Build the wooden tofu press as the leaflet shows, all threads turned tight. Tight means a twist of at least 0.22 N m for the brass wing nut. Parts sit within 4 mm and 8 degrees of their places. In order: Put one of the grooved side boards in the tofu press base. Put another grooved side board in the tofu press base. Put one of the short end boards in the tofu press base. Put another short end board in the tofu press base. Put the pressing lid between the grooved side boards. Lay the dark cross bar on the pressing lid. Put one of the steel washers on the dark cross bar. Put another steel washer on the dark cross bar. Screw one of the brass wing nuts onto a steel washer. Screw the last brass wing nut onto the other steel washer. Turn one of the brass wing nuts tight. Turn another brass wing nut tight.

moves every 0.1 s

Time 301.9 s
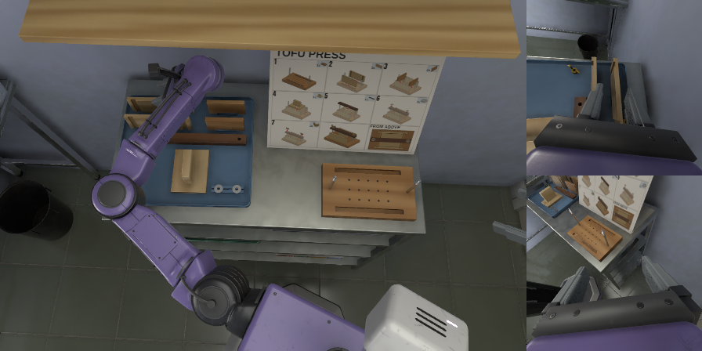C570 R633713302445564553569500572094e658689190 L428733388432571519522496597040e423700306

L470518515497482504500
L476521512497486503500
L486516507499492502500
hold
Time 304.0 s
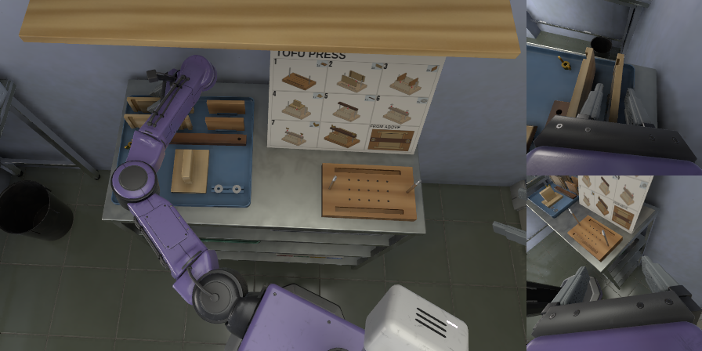C570 R633713302444564553569500572094e658689190 L419751393428569502503500600040e431702313

L499500500500500500460
L500500500
hold
hold
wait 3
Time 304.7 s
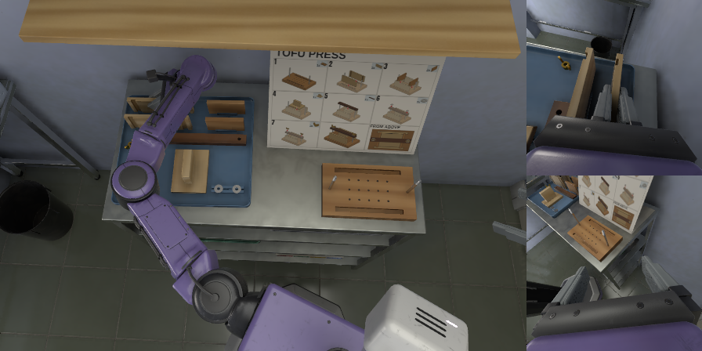C570 R633713302445564553569500572094e658689190 L419751393428569502503500600016e430702313

L500483500
L502465499500501500500
L507447497500504500500
L514441493500508500500e491488490
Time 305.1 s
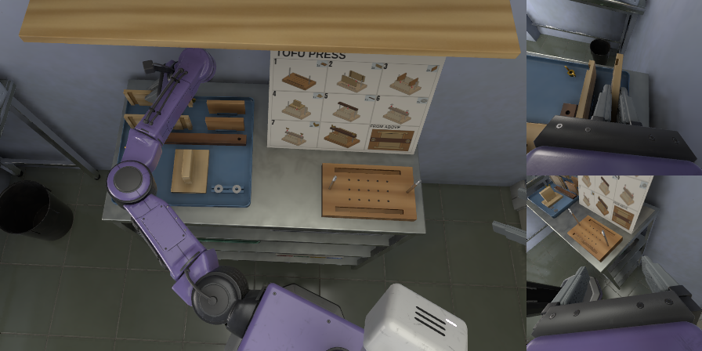C570 R633713303444564553569500572094e658689190 L420738393428569505506500600016e430699312

L523447489500514500500
L530459486500519501500
L535474484500522501500
L538486483500523501500
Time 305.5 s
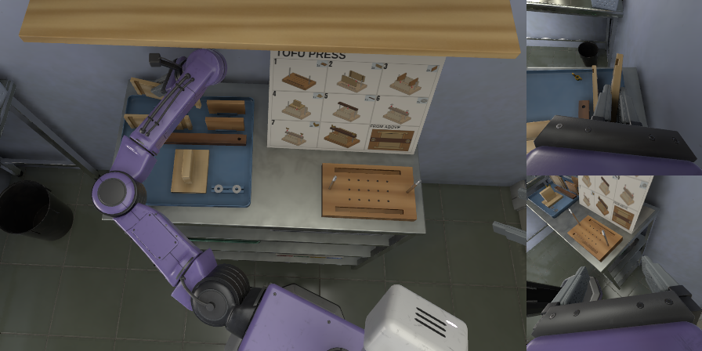C570 R633713302444564553569500572094e658689190 L431724388431569522530499595016e424697307

L539493482500523500500
L539496482499523500500
L539497482499523500500
L540497483499523500500
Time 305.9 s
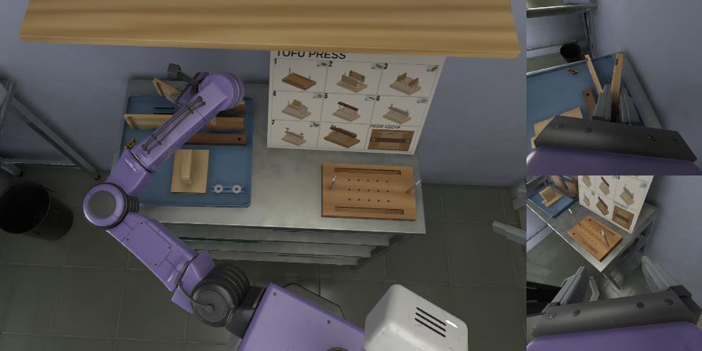C570 R633713302444564553569500572094e658689190 L445722381439569540556500583016e420700302

L540497483500524500500
L540497482500524499500
L540497482500524499500
L540497482500523500500
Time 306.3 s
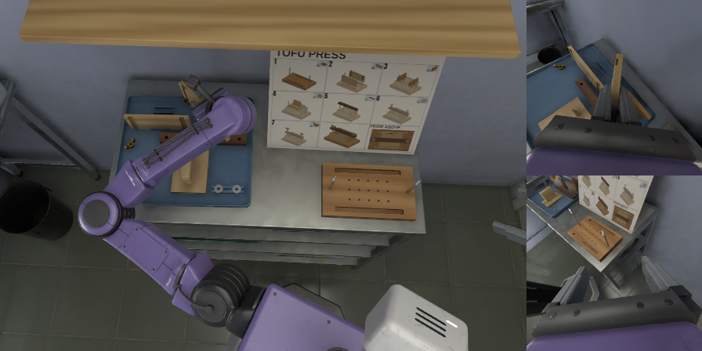C570 R633713302444564553569500572094e658689190 L459721375454569556577500563016e417702298

L541497482500523500500
L541497481500523500500
L541497481499524500500
L541497481499524500500
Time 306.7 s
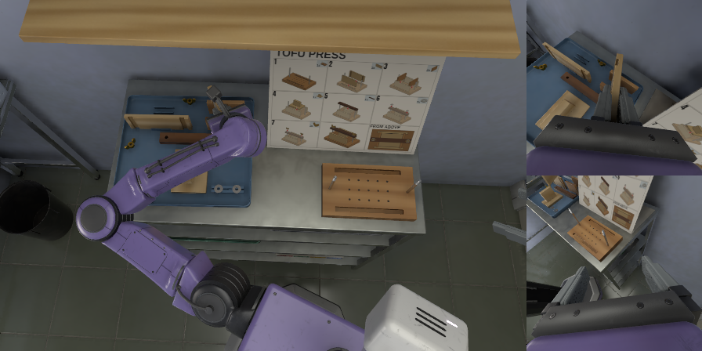C570 R633713302444564553569500572094e658689190 L472720369469568566591500542016e416703296

L542497481500524500500
L542497481500524499500
L542496480500524499500
L542496480500524499500
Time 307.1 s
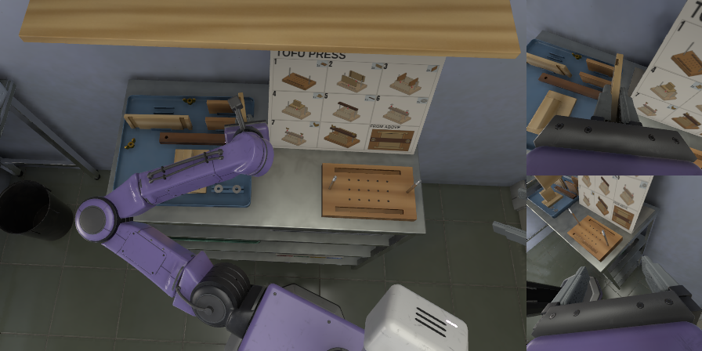C570 R633713302444564553569500572094e658689190 L489719361493569572600500510016e416703296

L542497480500523500500
L542497480500524500500
L542497480500524500500
L542496479499524500500
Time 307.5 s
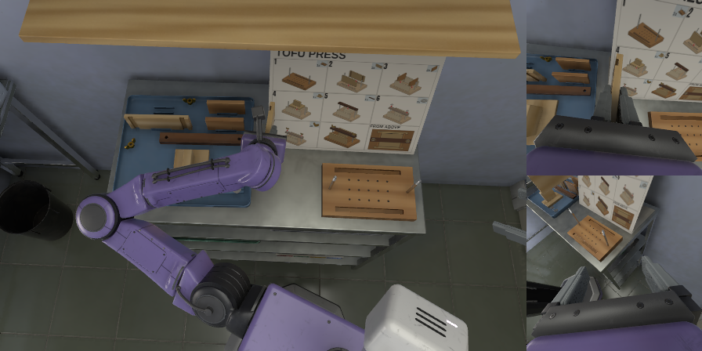C570 R633713302445564553569500572094e658689190 L502718354511568572599500484016e416701297

L542496479499524500500
L542496480500524500500
L542496480500524499500
L542496478500524499500
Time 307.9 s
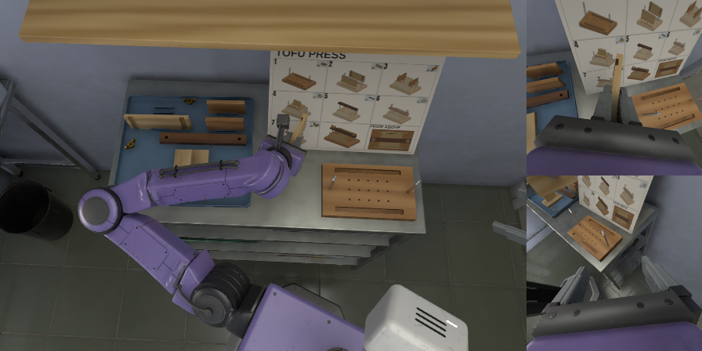C570 R633713302445564553569500572094e658689190 L519716346534569564588501453016e419698300

L542496478500524499500
L542497478500524499500e512492513
L542497478499524500500
L541497478499524500500
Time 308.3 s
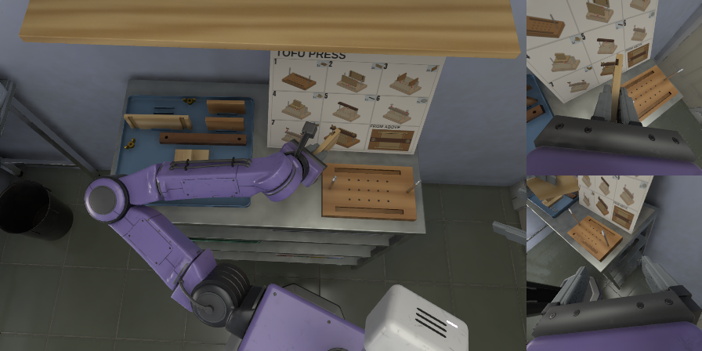C570 R633713302445564553569500572094e658689190 L534715338551569551571500429016e423694305

L541496478500524499500
L541496478500523499500
L541496477500523499500
R500500500 L540496477500524500500
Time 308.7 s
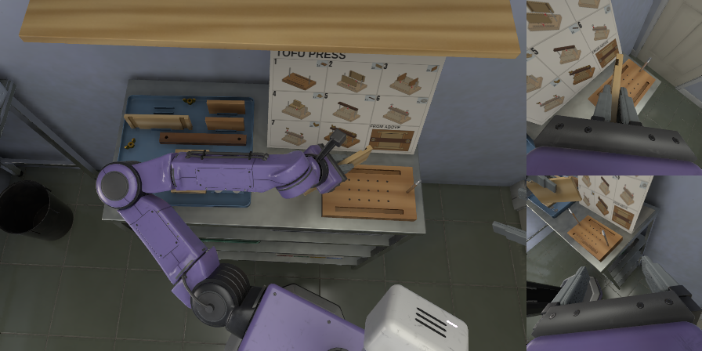C570 R633713302445564553569500572094e658689190 L547714330562569537551500414016e430690310

L540496477500524500500
L540497478499524499500
L540501477499524499500
L539508478499523499500
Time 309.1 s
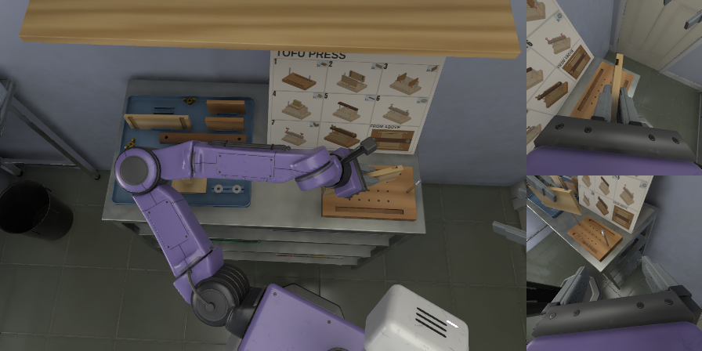C570 R633713302445564553569500572094e658689190 L563714321571569514519500402016e439686317

L535520479500521500500
L530532482500519500500
L522542487500514500500
L515546492500509499500
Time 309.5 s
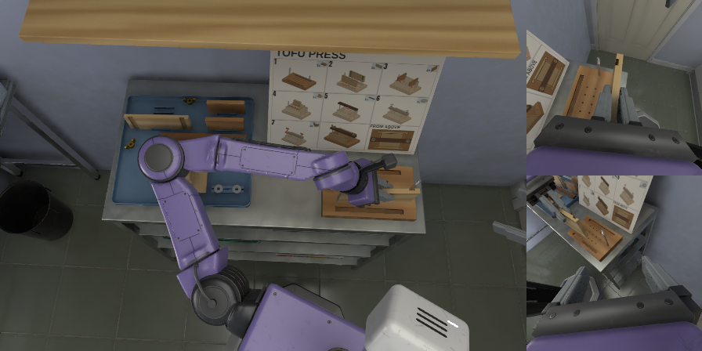C570 R633713302445564553569500572094e658689190 L573725315572569498498500400016e449688322

L508546496500505499500
L503541497
L501527499
hold
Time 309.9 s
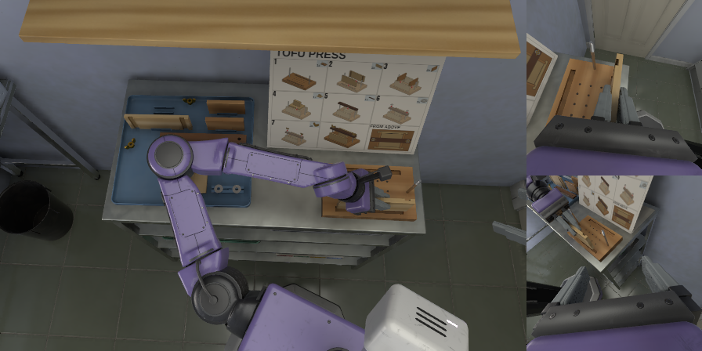C570 R633713303445564553569500572094e658689190 L574739314573569496494500400016e451693324

hold
hold
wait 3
L501506500
L502512499501501501500
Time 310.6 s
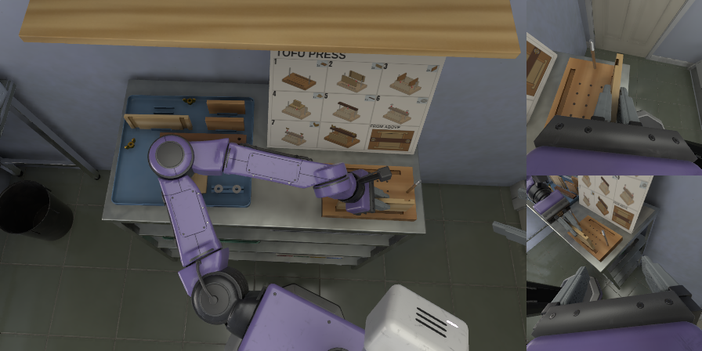C570 R633713302444564553569500572094e658689190 L575740314573569496495500400016e451693325

L502516499
L501514499
L500512500
L500509500
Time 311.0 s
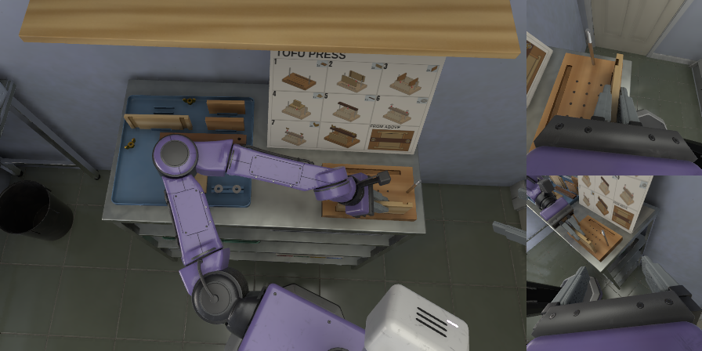C570 R633713302444564553569500572094e658689190 L575745314572569496494501400016e453695325

L500506501
hold
L500501502
hold
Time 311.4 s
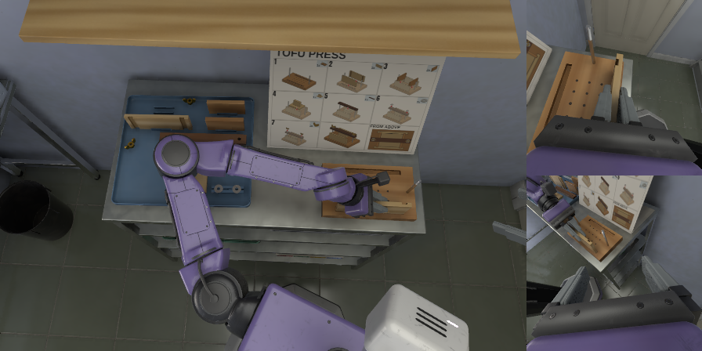C570 R633713302444564553569500572094e658689190 L575746314572569496494501400016e453695326

L499503501
L499506500
L499506500
L500503500
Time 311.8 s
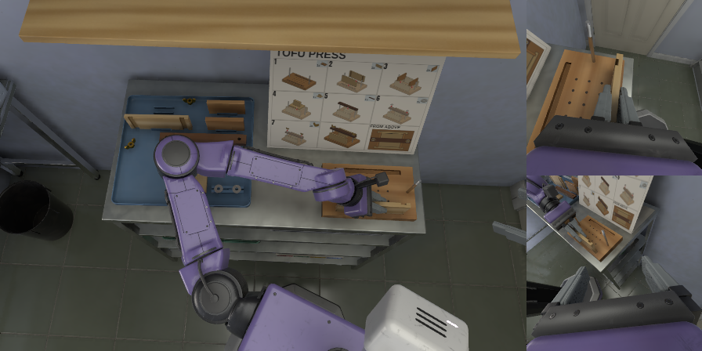C570 R633713302445564553569500572094e658689190 L575748314572569496494501400016e453696326

hold
hold
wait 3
L500501500500500500519
hold
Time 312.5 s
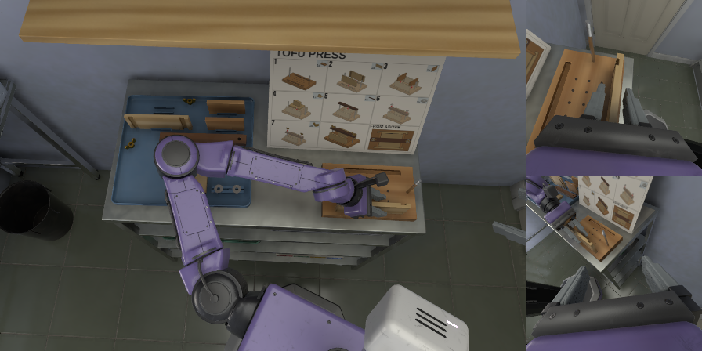C570 R633713302444564553569500572094e658689190 L575748314572569496494501400035e453696326

hold
hold
hold
hold
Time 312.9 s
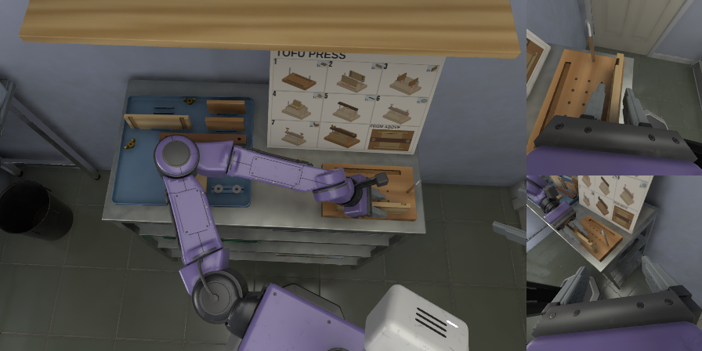C570 R633713302444564553569500572094e658689190 L575748314572569496494501400035e453696326

hold
hold
hold
hold
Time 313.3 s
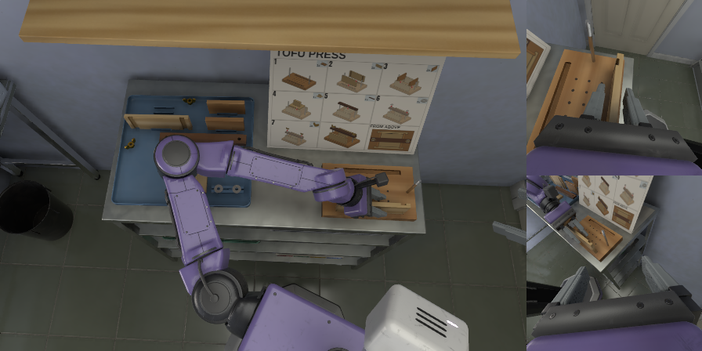C570 R633713302444564553569500572094e658689190 L575748314572569496494501400035e453696326

hold
L500483500
L499465500
L493449503
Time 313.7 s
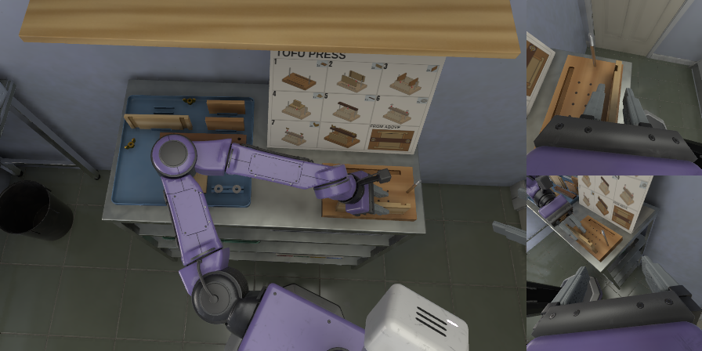C570 R633713303444564553569500572094e658689190 L575740314572569496494501400035e452694325

L484447506e481487489
L469457513e465496483
L454472520500500500500e455508477
L444487525500499500500
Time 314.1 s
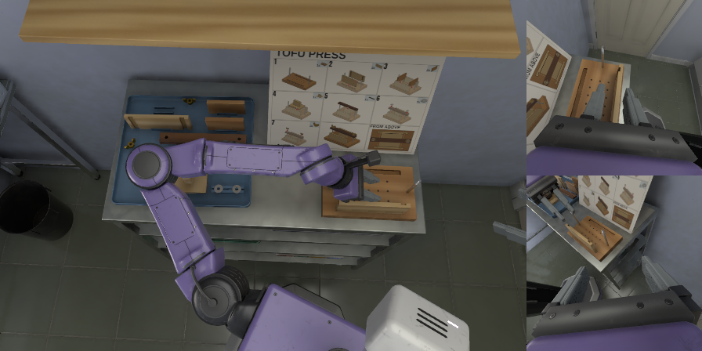C570 R633713302444564553569500572094e658689190 L563726320572569497494501400035e442692320

L440496527500499500506
L439502526
L439504526
L439505526
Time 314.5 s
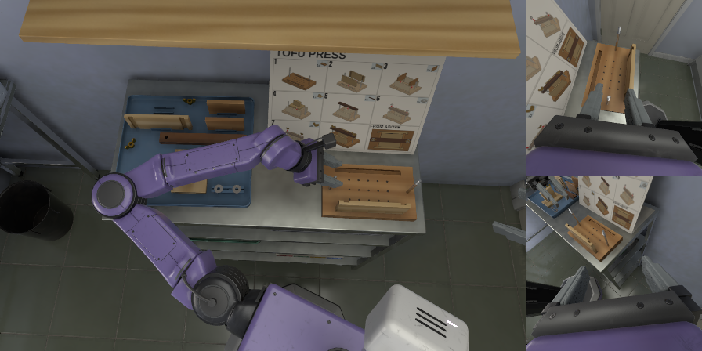C570 R633713302444564553569500572094e658689190 L541726329573569497495501400041e424699307

L439505527
L439505528
L439506528
L439506527499499500500
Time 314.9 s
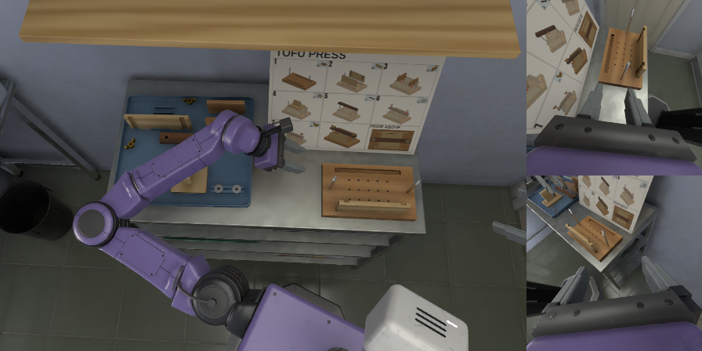C570 R633713302444564553569500572094e658689190 L522727338573569497495501400041e414705293

L438506527
L438505527
L438505527
L439506527
